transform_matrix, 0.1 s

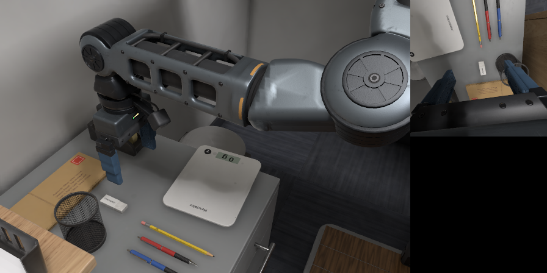R 706 302 181, -1 -1 -100, 0 100 -1, 94. Camera 345 685 651, 37 -68 -63, -88 -48 0
matrix: -1.000 -0.002 -0.008 0.706 -0.002 1.000 -0.014 0.302 0.008 -0.013 -1.000 0.181; gripper: 0.094

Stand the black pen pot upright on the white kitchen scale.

matrix: -1.000 -0.001 -0.002 0.739 -0.001 1.000 -0.006 0.346 0.002 -0.006 -1.000 0.167
